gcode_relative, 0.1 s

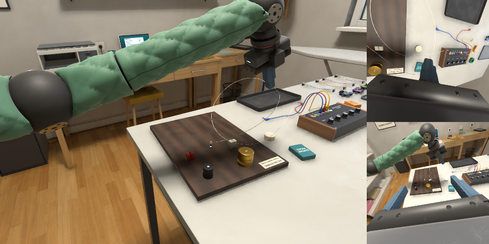R 739 -356 331, 58 75 -30, 80 -60 5, 110. L 1033 -156 196, 39 -17 -91, 66 -64 40, 0. Camera 392 -188 381, 80 39 -46, 43 -90 -3

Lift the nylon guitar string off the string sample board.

T2 G91 G1 X-10.4 Y-8.4 Z-1.4 A1.8 B2.0 C-3.1 S0.0
